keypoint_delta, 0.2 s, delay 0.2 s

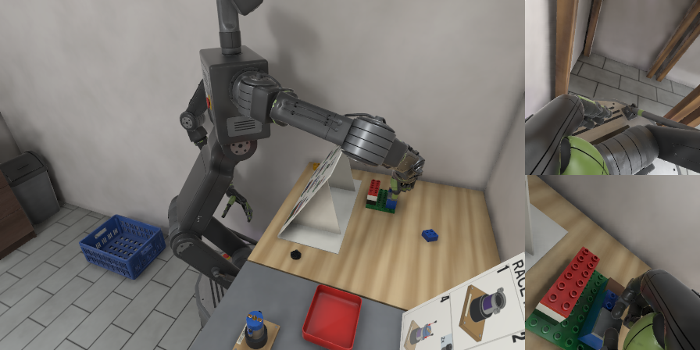R 421 639 862, 0 100 0, 42 0 91, 4, tips 17 33 105, 18 60 106, 6 44 74, -10 40 66, -21 39 60. L -159 908 1110, -14 63 -76, -98 -21 1, 96, tips 15 12 123, 21 -106 124, 4 -106 125, -12 -107 122, -28 -104 102. Base. Camera 1464, -2 53 85, 100 4 0

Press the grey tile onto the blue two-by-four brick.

R499492499497501494501501502t500500501i499503503m500500500r500500500l500500499 L501500500500500500500500500t500500500i500500500m500500500r500500500l500500500 B500500500
